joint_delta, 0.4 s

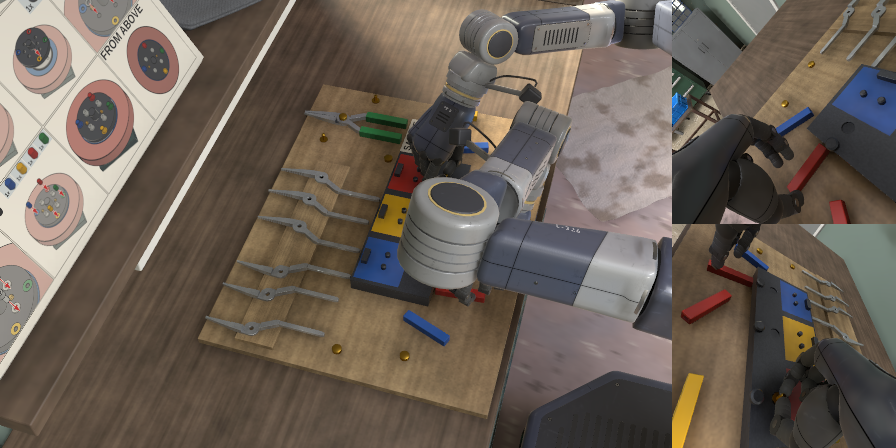R joints 55 62 -81 100 80 -69 -28, 463 -131 35, 0 0 -100, 42 91 0, 0, tips 18 36 106, 19 53 108, 7 45 62, -10 43 56, -22 42 51. L joints 1 98 -109 100 88 -107 170, 369 58 53, 0 0 -100, -30 -95 0, 34, tips 15 -22 124, 24 -71 125, 6 -71 125, -10 -40 66, -21 -40 59. Torso joints 496. Base. Camera 267 815 1094, 24 -59 -77, -95 -32 -5

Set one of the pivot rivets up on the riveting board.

R500494496496495504496500t501503498i501496498m500500500r500499500l500500500 L500500500500500500500501t500500500i500501500m500500500r500500500l500500500 B500500500
